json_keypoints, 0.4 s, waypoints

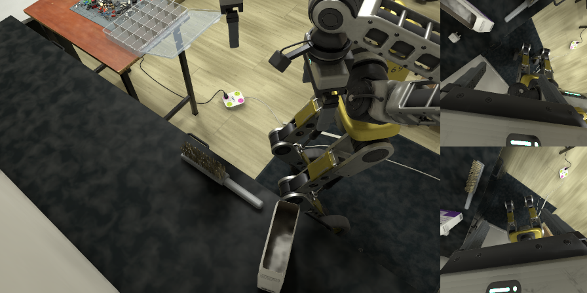R 340 19 343, 0 0 -100, 0 -100 0, 110. L 205 274 347, 0 0 -100, 0 -100 0, 110. Camera 385 692 878, 2 -54 -84, -99 9 -8
{"right": {"points": [340.4, 19.2, 462.8, 340.4, 84.2, 342.8, 340.5, -45.8, 342.8]}, "left": {"points": [204.6, 273.4, 467.3, 204.4, 208.5, 347.3, 204.6, 338.5, 347.4]}}

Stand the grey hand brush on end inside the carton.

{"right": {"points": [340.5, 19.3, 379.6, 340.5, 84.2, 259.6, 340.6, -45.8, 259.7]}, "left": {"points": [204.9, 273.6, 384.4, 204.7, 208.6, 264.4, 204.8, 338.6, 264.4]}}
